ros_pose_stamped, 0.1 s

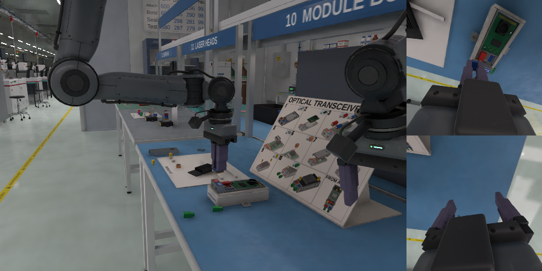R 258 -260 146, 26 -3 -97, 3 -100 4, 94. L 300 181 87, 1 2 -100, -11 -99 -2, 13. Base. Camera -209 -427 341, 58 78 -21, 80 -60 0
right_pose: {position: {x: 0.2576, y: -0.2601, z: 0.1463}, orientation: {x: 0.991, y: 0.020, z: 0.130, w: 0.020}}
right_gripper: {position: 0.0940}
left_pose: {position: {x: 0.2997, y: 0.1815, z: 0.0873}, orientation: {x: -0.998, y: 0.058, z: -0.004, w: 0.010}}
left_gripper: {position: 0.0128}
base: {forward: 0.0000, left: 0.0000, turn_left: 0.000}

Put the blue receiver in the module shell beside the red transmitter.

right_pose: {position: {x: 0.2577, y: -0.2601, z: 0.1463}, orientation: {x: 0.991, y: 0.020, z: 0.130, w: 0.020}}
left_pose: {position: {x: 0.2996, y: 0.1474, z: 0.0850}, orientation: {x: -0.991, y: 0.133, z: -0.006, w: 0.004}}
left_gripper: {position: 0.0000}
base: {forward: -0.0002, left: 0.0001, turn_left: 0.000}
